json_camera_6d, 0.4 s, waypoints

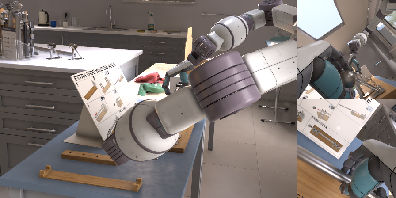R 124 -21 1739, -3 97 25, -97 -9 22, 22, tips 20 37 153, 34 79 154, 9 79 154. L 19 95 1314, 24 28 93, -25 94 -21, 43, tips 21 -26 153, 33 -89 155, 8 -89 155. Base. Camera 533, 3 -97 -26
{"right": {"position": [0.124, -0.021, 1.739], "rotation": [-0.230, 0.238, -0.943, -0.973, -0.088, 0.215], "gripper": 0.022, "thumb": [0.020, 0.037, 0.153], "index": [0.034, 0.079, 0.154], "middle": [0.009, 0.079, 0.154]}, "left": {"position": [0.019, 0.095, 1.314], "rotation": [0.937, 0.179, -0.299, -0.249, 0.944, -0.214], "gripper": 0.043, "thumb": [0.021, -0.026, 0.153], "index": [0.033, -0.089, 0.155], "middle": [0.008, -0.089, 0.155]}, "base": [0.000, 0.000, 0.000]}

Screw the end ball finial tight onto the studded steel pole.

{"right": {"position": [0.125, -0.021, 1.744], "rotation": [-0.233, 0.242, -0.942, -0.972, -0.089, 0.218], "gripper": 0.007, "thumb": [0.018, 0.061, 0.145], "index": [0.033, 0.070, 0.152], "middle": [0.008, 0.066, 0.149]}, "left": {"position": [0.021, 0.095, 1.314], "rotation": [0.528, 0.849, -0.031, -0.839, 0.516, -0.172], "gripper": 0.028, "thumb": [0.022, -0.036, 0.151], "index": [0.033, -0.083, 0.154], "middle": [0.008, -0.082, 0.153]}, "base": [0.000, 0.000, 0.000]}
